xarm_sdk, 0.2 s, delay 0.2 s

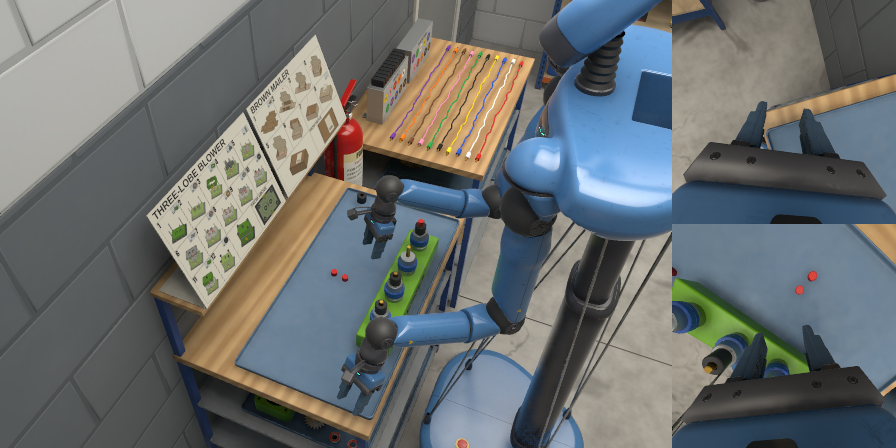R 484 31 170, 15 14 -98, 72 -70 1, 51. L 353 492 128, 18 38 -91, 90 -43 0, 47. Base. Camera 41 1214 1557, 30 -63 -71, -91 -41 -2
right.set_servo_cartesian([484.1, 31.4, 170.4, 179.7, -11.8, 45.9])
right.set_gripper_position(464)
left.set_servo_cartesian([353.1, 491.6, 127.6, -179.8, -25.1, 64.3])
left.set_gripper_position(426)
base.move(0.0, 0.0, 0.0)

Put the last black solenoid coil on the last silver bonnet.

right.set_servo_cartesian([528.2, -55.3, 144.0, 179.5, -17.2, 33.6])
left.set_servo_cartesian([353.1, 491.7, 127.6, -179.8, -25.1, 64.3])
base.move(-0.2, 0.1, 0.0)
